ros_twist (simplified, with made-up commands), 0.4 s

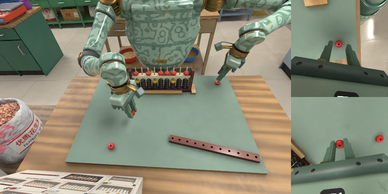R 532 -112 82, 6 15 -99, 95 -32 1, 22. L 299 276 72, -9 -25 -96, -94 35 -1, 36. Base. Camera 902 6 563, -68 -11 -73, -8 99 -8

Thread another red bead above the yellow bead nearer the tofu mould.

right_twist: {linear: {x: -0.178, y: 0.082, z: 0.104}, angular: {x: 0.00, y: -0.01, z: 0.06}}
right_gripper: {position: 0.000}
left_twist: {linear: {x: 0.000, y: 0.000, z: 0.000}, angular: {x: 0.00, y: 0.00, z: 0.00}}
left_gripper: {position: 0.036}
cmd_vel: {linear: {x: 0.000, y: 0.000}, angular: {z: 0.000}}
